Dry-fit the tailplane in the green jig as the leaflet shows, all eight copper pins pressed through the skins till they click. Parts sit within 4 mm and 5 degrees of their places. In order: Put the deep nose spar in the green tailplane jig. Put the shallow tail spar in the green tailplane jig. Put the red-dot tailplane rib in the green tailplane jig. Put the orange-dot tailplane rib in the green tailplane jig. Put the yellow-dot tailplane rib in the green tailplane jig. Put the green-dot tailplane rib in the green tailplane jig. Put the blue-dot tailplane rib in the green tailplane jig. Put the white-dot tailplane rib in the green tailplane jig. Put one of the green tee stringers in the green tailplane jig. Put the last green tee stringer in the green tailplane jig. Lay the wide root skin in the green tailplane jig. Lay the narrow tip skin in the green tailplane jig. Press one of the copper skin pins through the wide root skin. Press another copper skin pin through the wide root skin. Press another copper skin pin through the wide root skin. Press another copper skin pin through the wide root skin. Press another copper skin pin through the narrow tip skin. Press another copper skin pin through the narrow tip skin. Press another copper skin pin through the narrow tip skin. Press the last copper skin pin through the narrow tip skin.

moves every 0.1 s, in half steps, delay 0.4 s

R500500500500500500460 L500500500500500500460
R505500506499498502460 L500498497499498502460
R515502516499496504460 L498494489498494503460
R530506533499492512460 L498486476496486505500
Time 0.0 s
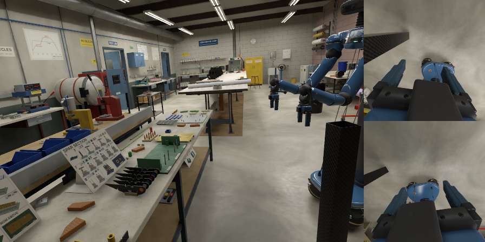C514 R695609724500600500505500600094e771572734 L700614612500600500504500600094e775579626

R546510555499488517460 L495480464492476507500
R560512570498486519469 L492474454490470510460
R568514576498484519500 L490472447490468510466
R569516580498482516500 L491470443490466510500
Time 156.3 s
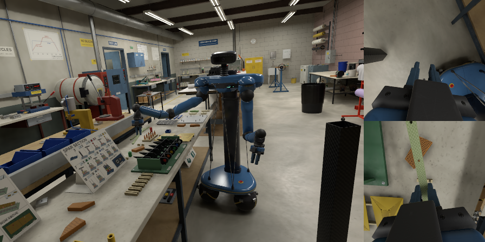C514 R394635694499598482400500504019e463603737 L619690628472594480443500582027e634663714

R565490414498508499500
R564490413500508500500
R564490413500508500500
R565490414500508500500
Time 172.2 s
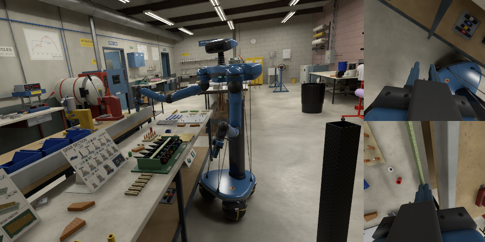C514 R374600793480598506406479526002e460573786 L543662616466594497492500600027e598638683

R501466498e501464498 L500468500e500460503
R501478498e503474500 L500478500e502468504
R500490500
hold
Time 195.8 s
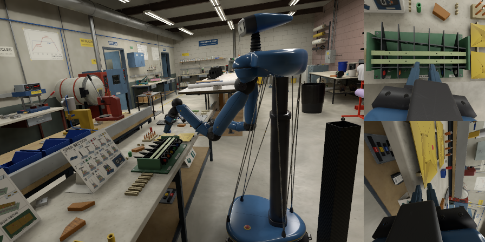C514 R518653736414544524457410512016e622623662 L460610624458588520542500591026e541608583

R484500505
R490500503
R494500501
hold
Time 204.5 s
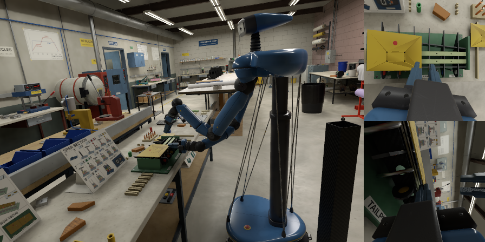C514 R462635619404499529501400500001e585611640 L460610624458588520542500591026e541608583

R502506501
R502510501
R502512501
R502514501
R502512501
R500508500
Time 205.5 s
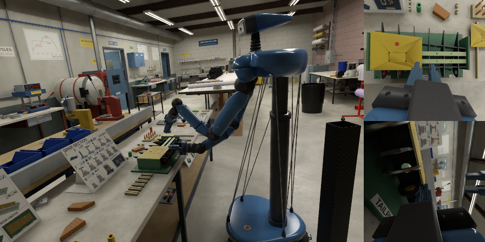C514 R462639620405499530501400500001e583611639 L460610624458588520542500591026e541608583

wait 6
R501498498500500500514
hold
hold
R502500501
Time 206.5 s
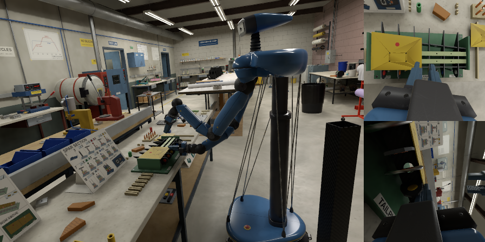C514 R462640620404499529501400500001e583610639 L460610624458588520542500591026e541608583

hold
hold
R503498500
R507500498
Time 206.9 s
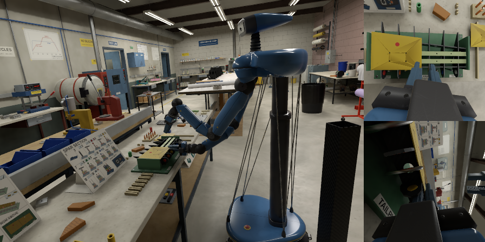C514 R462640619404499530501400500015e583610639 L460610624458588520542500591026e541608583

R514500495
R525500494
R530492493
R528478493
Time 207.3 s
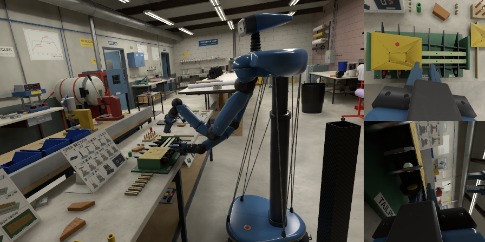C514 R463640620404499529501400500015e583611639 L460610624458588520542500591026e541608583

R521466499
R512456507500500497500
R503458530498500493500
R498470556497500488500
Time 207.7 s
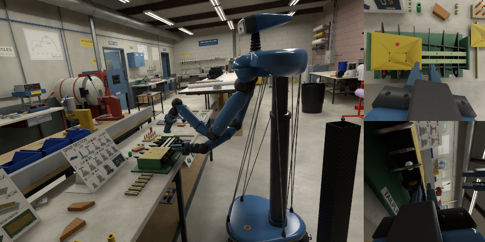C514 R468638618404499529501400500015e588613640 L460610624458588520542500591026e541608583

R495484582496500482500
R493494598493498480500
R493500605493498477500
R493502605494500475500
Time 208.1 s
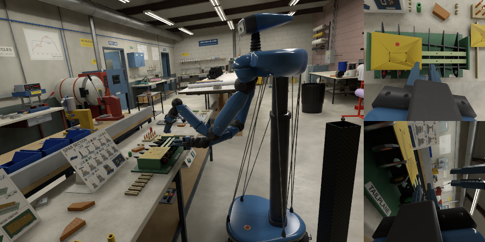C514 R470630622404504529497400501015e594616644 L460610624458588520542500591026e541608583

R494504604494500475500
R493502605494500475500
R493502605494500475500
R494502604494500475500
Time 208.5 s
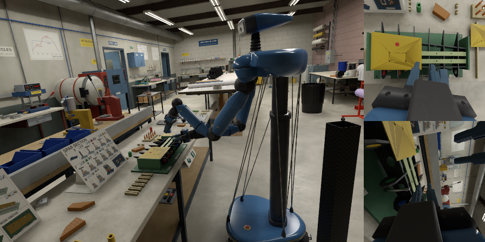C514 R468629644406521528480402506015e599619652 L460610624458588520542500591026e541608583

R494504604492500474500
R494504604492498474500
R494500604493498477500
R496500605494500475500
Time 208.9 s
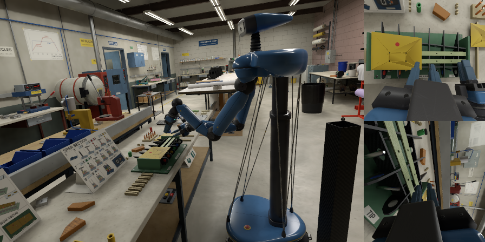C514 R467629664411537526465407510015e598619658 L460610624458588520542500591026e541608583

R496502605494500475500
R496502605494500475500
R497502600494500475500
R497498593494500478500
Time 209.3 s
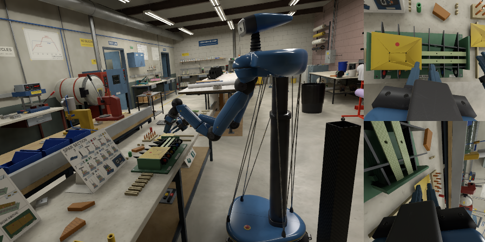C514 R466630690420556522446417515015e591617665 L460610624458588520542500591026e541608583

R498498576493500482500
R500498550497500488500
R501498526
R500498510500500497500
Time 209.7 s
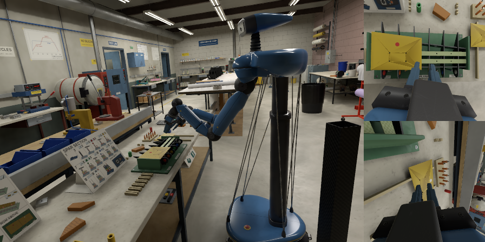C514 R465631713432571519432429519015e579610675 L460610624458588520542500591026e541608583

hold
hold
hold
hold
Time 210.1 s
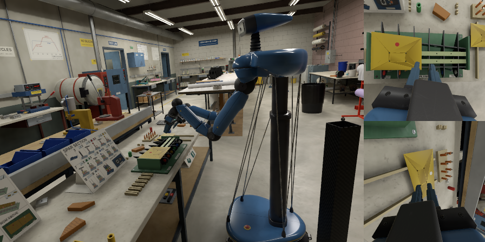C514 R464630722438576517426435520015e573605682 L460610624458588520542500591026e541608583

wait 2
R504508508502500504500
R508518519502502507500
R513530532503502512500
R516538545504500518500
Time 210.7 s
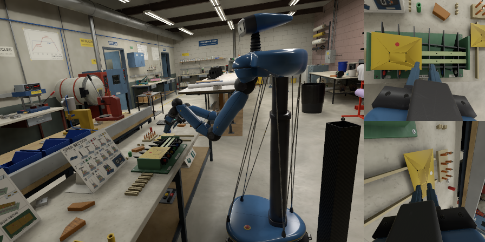C514 R464630722438577517426436520015e572604682 L460610624458588520542500591026e541608583

R520544550505500519500
R521544551507500520500
R520544550507500520500
R518544549505500519500
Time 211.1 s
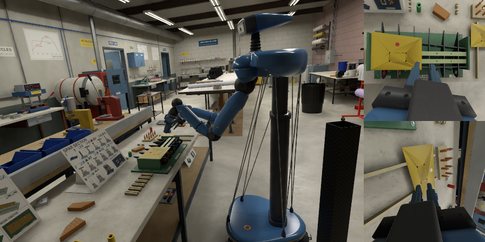C514 R466635728433572519431430519015e576606683 L460610624458588520542500591026e541608583

R516542548505500519500
R515540544504502518500
R506536532503502512500
R493528520
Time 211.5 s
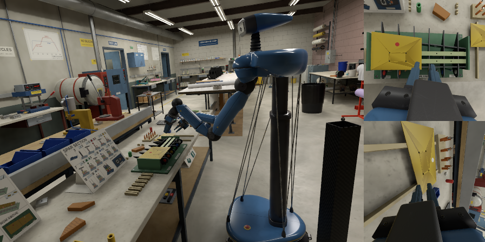C514 R470645739423560521442420516015e583610684 L460610624458588520542500591026e541608583

R483516509
R480506507
R478502506
R479500504
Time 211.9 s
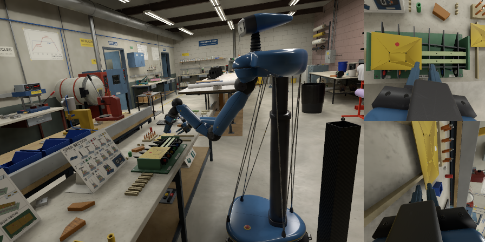C514 R472654747417550523452414514015e586611687 L460610624458588520542500591026e541608583

R482498504
R489500502
R494498501
hold
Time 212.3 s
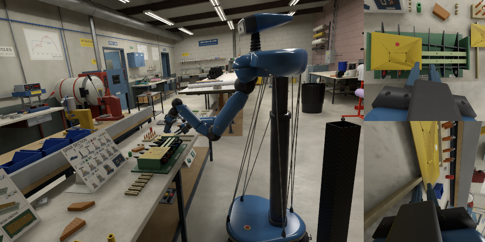C514 R468656749417550524452414514015e581607690 L460610624458588520542500591026e541608583

hold
hold
hold
R502500501500500503484
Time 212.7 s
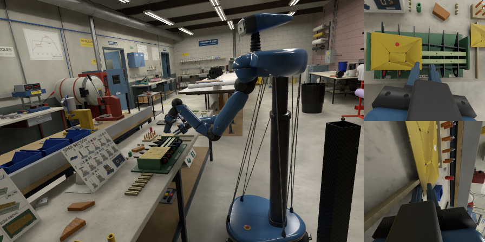C514 R465655749417550524451414514015e578605692 L460610624458588520542500591026e541608583

hold
R500500500500500500500
hold
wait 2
R501502498
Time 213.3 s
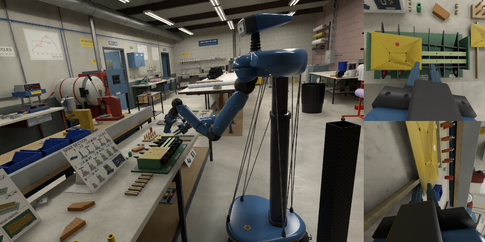C514 R465655749416549524452413514015e578605692 L460610624458588520542500591026e541608583

R501496498
R500482500
R499468502
R496454502
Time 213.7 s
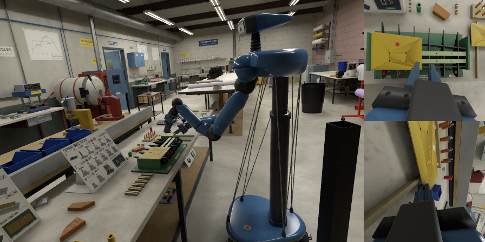C514 R465655749416549524453413514005e578605692 L460610624458588520542500591026e541608583

R493442502501500498500
R493430500
R495420496503500500500
R500412487502500504500
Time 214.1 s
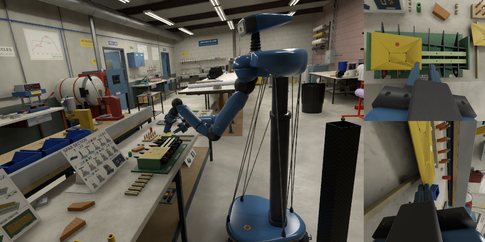C514 R465651749416549523453413514004e579606691 L460610624458588520542500591026e541608583

R509406472501500508500
R518416453502500511500
R520434435503498512500
R517460418503498510500
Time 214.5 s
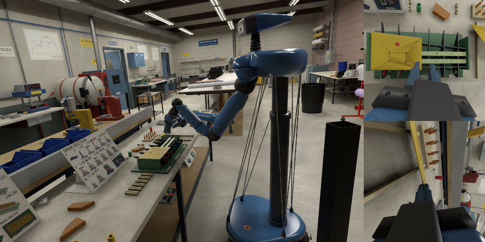C514 R464636749416549524452413513001e579606690 L460611624458588520542500591026e541608583

R513480407502500507500
R512496398501500506500
R511502396
R513504397500498503500
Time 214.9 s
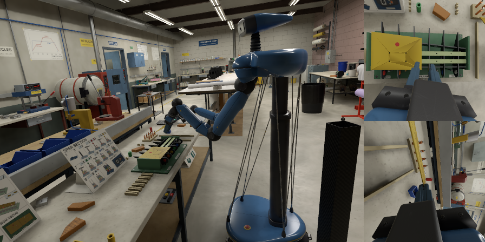C514 R467619740413543525458410512001e585611684 L460610624458588520542500591026e541608583

R513502397
R514504395499500504500
R513508397501500506500
R511512396502498507500
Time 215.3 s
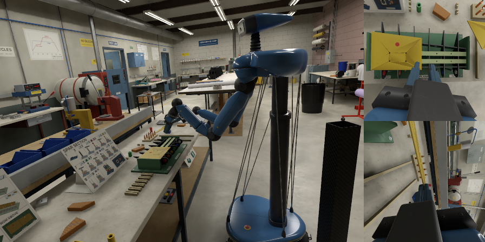C514 R470617718412540525461408511001e593617674 L460610624458588520542500591026e541608583

R511514396501498508500
R511518406502498511500
R510522417504498515500
R508528440504500521500
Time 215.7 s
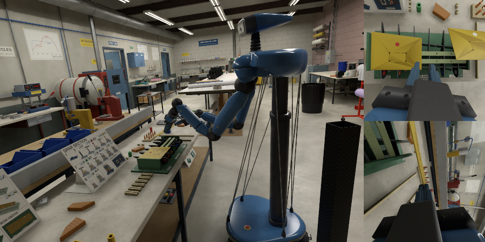C514 R473618695411538526464407510001e600620666 L460610624458588520542500591026e541608583

R504534468507500528500
R501534486507500528500
R502528494506500522500
R501522498505500519500
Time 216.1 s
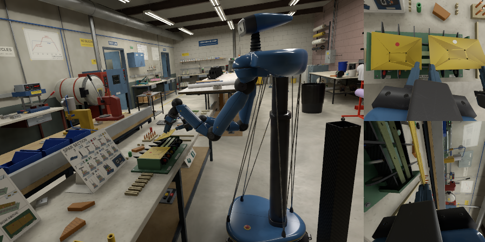C514 R475622675408530526471404508001e608621661 L460610624458588520542500591026e541608583

R501520498504498518500
R500516500504498515500
R500510500503500510500
R500504500
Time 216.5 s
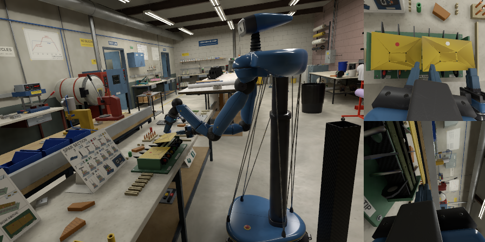C514 R476629670404511527490401503001e612622660 L460610624458588520542500591026e541608583

hold
hold
hold
R500496500499500502500
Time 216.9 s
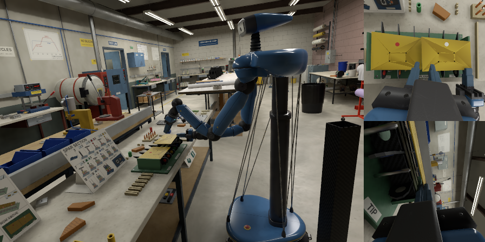C514 R476633670403500526500400500001e612622660 L460610624458588520542500591026e541608583

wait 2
R502502501
R502506501500502500500
R502514501500504500500
R500518500499504502500
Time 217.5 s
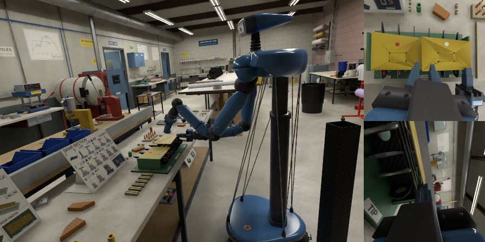C514 R476633670404499526501400500001e611622660 L460610624458588520542500591026e541608583

R500518500
R500514500500502500500
R502510501
R503514500
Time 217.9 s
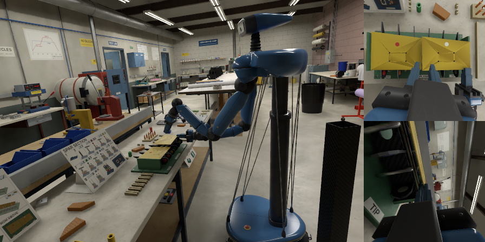C514 R476635670404499528501400500001e611622660 L460610624458588520542500591026e541608583

hold
R500516500
R500516500
hold
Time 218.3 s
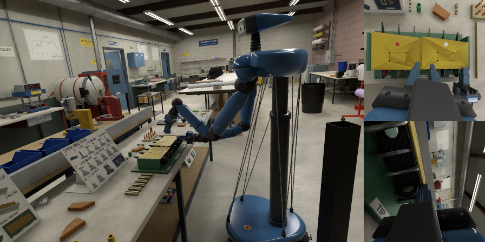C514 R476637670404498529502400500001e610622660 L460610624458588520542500591026e541608583

hold
hold
hold
hold
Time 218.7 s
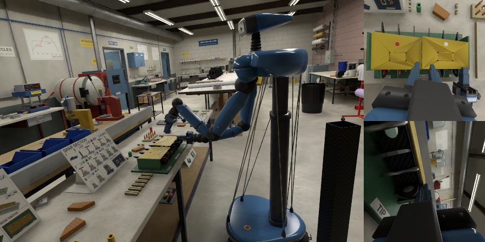C514 R476637670404497529503400500001e610622660 L460610624458588520542500591026e541608583

hold
R500512500
R500506500
R500498500
R502488501
R502482501
R502484501
hold
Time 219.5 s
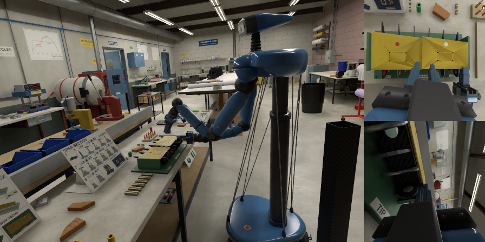C514 R476637670404498529502400500001e610622660 L460610624458588520542500591026e541608583

R500496500
hold
R500498500
hold
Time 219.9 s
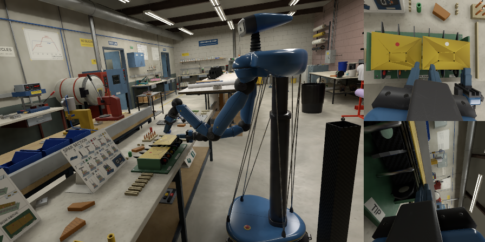C514 R476635670404499529501400500001e611622660 L460610624458588520542500591026e541608583

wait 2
R503502500
R504506498
R502510497
R501512498
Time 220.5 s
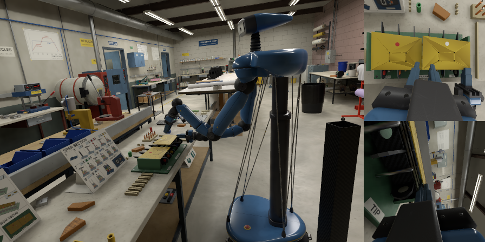C514 R476635670404499529501400500001e611622660 L460610624458588520542500591026e541608583

R501512498
R501512498
R500510500
R500508500
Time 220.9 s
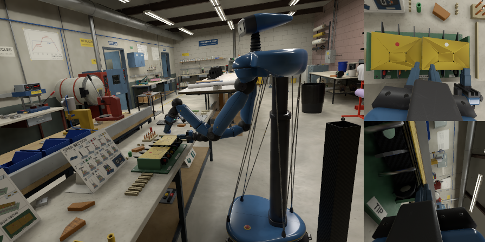C514 R477636670404499529501400500001e611622660 L460610624458588520542500591026e541608583

hold
R502502501
hold
hold
